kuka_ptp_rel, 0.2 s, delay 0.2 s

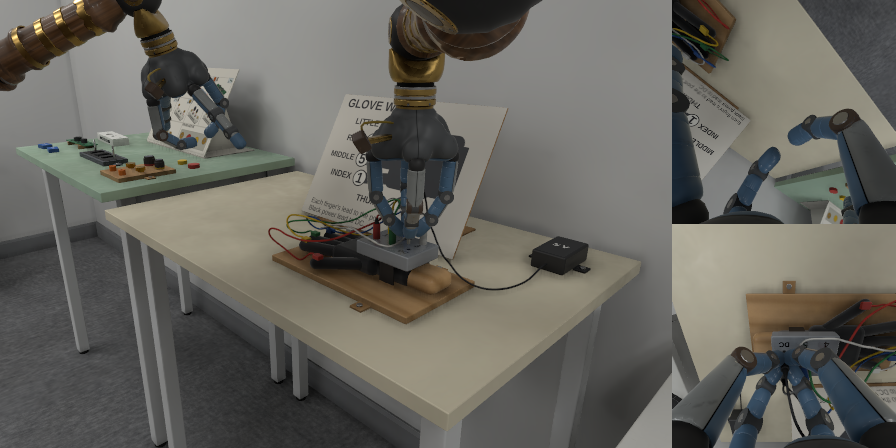R joints 46 57 -94 91 57 -87 3, 683 -200 111, 1 0 -100, 71 70 0, 6, tips 0 -11 178, 12 0 178, 0 14 179, -13 0 179. L joints 77 37 -97 126 27 -99 37, 590 253 196, 34 0 -94, -94 0 -34, 21, tips 0 21 163, 146 0 158, 0 -21 163, -146 0 157. Torso joints 504. Base. Camera 89 -667 373, 65 69 -33, 73 -69 0

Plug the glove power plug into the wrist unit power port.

R: GRIP(0.0)
L: GRIP(21.6)
